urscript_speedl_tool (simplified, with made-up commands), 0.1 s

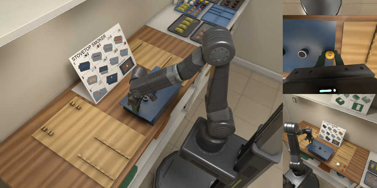R 38 931 716, 0 100 0, -46 0 -89, 29. Base. Camera 1036, 5 75 66, 100 -7 0

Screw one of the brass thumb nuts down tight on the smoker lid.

speedl(in_tool([0.000, 0.000, 0.000, -0.01, 0.00, 2.07]), a=5)
rq_move(255)
set_base([0.000, 0.000, 0.00])
